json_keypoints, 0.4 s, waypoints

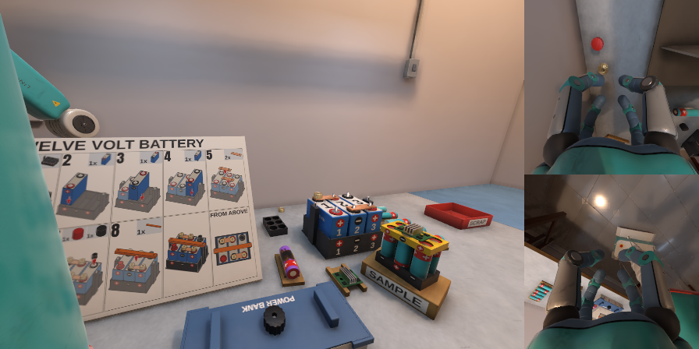R 349 -375 283, 0 0 -100, -82 58 0, 31, tips 0 -23 124, 22 0 123, 0 22 123, -22 0 123. L 122 677 78, 0 0 -100, 27 -96 0, 31, tips 0 22 123, 22 0 123, 0 -22 123, -23 0 123. Base. Head 46 14. Camera 141 67 279, 67 70 -25, 72 -70 0
{"right": {"points": [350.0, -375.0, 403.2, 370.3, -389.7, 283.1, 328.7, -360.5, 283.3], "thumb": [0.0, -22.6, 123.7], "index": [21.8, 0.0, 123.2], "middle": [0.0, 21.7, 123.1], "ring": [-22.0, 0.0, 123.3]}, "left": {"points": [121.5, 676.9, 198.3, 128.9, 652.7, 78.2, 114.9, 701.8, 78.3], "thumb": [0.0, 22.4, 123.5], "index": [22.4, 0.0, 123.2], "middle": [0.0, -22.1, 123.1], "ring": [-22.6, 0.0, 123.1]}, "base": [0.0, 0.0, 0.000], "head": [0.800, 0.249]}

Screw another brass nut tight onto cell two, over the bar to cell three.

{"right": {"points": [350.2, -375.1, 403.1, 370.4, -389.8, 283.0, 328.8, -360.5, 283.2], "thumb": [0.0, -22.7, 123.7], "index": [22.0, 0.0, 123.5], "middle": [0.0, 22.0, 123.2], "ring": [-22.3, 0.0, 123.4]}, "left": {"points": [123.3, 668.6, 135.3, 138.6, 660.0, 13.9, 124.4, 709.3, 19.6], "thumb": [0.0, 22.3, 123.5], "index": [23.1, 0.0, 123.4], "middle": [0.0, -22.0, 123.2], "ring": [-23.2, 0.0, 122.7]}}
